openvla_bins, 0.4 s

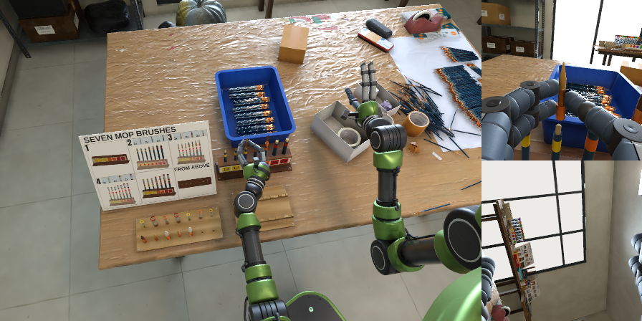R 369 -254 1050, -16 -95 27, 8 -28 -96, 126, tips 0 -75 146, 12 74 147, -12 74 147. L 23 -56 1172, -26 -83 50, 96 -21 17, 3, tips 0 10 145, 12 -10 146, -12 -11 147. Base. Camera 1912, 3 -52 -85

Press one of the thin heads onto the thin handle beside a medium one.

128 128 128 128 128 128 255 128 128 128 128 128 128 128 128 128 127 130 133 127 125 130 0 128 128 128 128 128 128 128 128 128 128 128 128
